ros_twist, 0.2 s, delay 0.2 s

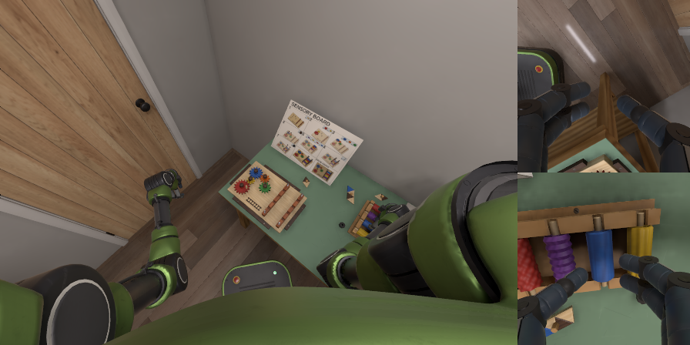R 257 -587 88, -4 6 -100, -65 76 7, 32, tips 0 -25 145, 12 24 147, -12 24 147. L 558 302 117, 0 0 -100, 100 -3 0, 27, tips 0 22 145, 12 -22 146, -12 -22 146. Base. Camera 97 -11 1025, 48 -8 -87, -16 -99 0

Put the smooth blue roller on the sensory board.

right_twist: {linear: {x: -0.002, y: -0.006, z: -0.119}, angular: {x: -0.04, y: 0.01, z: 0.00}}
right_gripper: {position: 0.032}
right_thumb: {thumb_x: 0.000, thumb_y: 0.000, thumb_z: 0.000}
right_index: {index_x: 0.000, index_y: 0.000, index_z: 0.000}
right_middle: {middle_x: 0.000, middle_y: 0.000, middle_z: 0.000}
left_twist: {linear: {x: 0.000, y: 0.000, z: 0.000}, angular: {x: 0.00, y: 0.00, z: 0.00}}
left_gripper: {position: 0.027}
left_thumb: {thumb_x: 0.000, thumb_y: 0.000, thumb_z: 0.000}
left_index: {index_x: 0.000, index_y: 0.000, index_z: 0.000}
left_middle: {middle_x: 0.000, middle_y: 0.000, middle_z: 0.000}
cmd_vel: {linear: {x: 0.000, y: 0.000}, angular: {z: 0.00}}
